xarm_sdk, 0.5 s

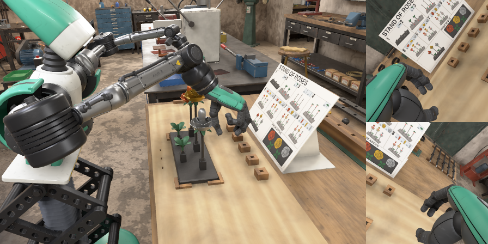R 543 -249 247, 0 0 -100, 100 -5 0, 30, tips 15 24 124, 24 69 126, 6 69 125, -10 40 66, -21 39 60. L 550 319 215, 0 0 -100, -91 41 0, 30, tips 15 -24 124, 23 -69 125, 6 -69 125, -10 -40 66, -21 -39 60. Base. Camera 360 -895 598, 9 89 -44, 99 -12 -4
right.set_servo_cartesian([543.0, -249.0, 246.9, 179.8, 0.1, 86.9])
right.set_gripper_position(264)
right.move_thumb(14.8, 24.3, 124.3)
right.move_index(24.1, 69.5, 125.8)
right.move_middle(6.3, 68.9, 125.1)
right.move_ring(-9.6, 40.4, 66.3)
right.move_little(-21.4, 39.0, 59.6)
left.set_servo_cartesian([549.5, 319.1, 215.3, -179.8, 0.0, -114.1])
left.set_gripper_position(269)
left.move_thumb(15.3, -24.0, 124.1)
left.move_index(23.1, -69.4, 125.3)
left.move_middle(6.2, -69.3, 124.8)
left.move_ring(-9.8, -40.0, 65.8)
left.move_little(-21.1, -38.8, 59.7)
base.move(0.0, 0.0, 0.0)

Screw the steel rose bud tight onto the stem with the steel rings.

right.set_servo_cartesian([556.2, -287.7, 223.4, 179.7, 0.1, 108.2])
right.move_thumb(14.4, 23.6, 124.4)
right.move_index(24.0, 69.4, 125.8)
right.move_ring(-9.6, 40.4, 66.4)
right.move_little(-21.3, 39.1, 59.7)
left.set_servo_cartesian([549.8, 319.2, 215.2, -179.9, 0.0, -114.1])
left.set_gripper_position(270)
left.move_thumb(15.2, -24.1, 124.0)
left.move_index(23.0, -68.7, 124.7)
left.move_middle(6.2, -69.4, 124.8)
left.move_ring(-9.8, -40.1, 66.0)
left.move_little(-20.8, -38.8, 59.7)
base.move(-0.1, -0.1, 0.0)
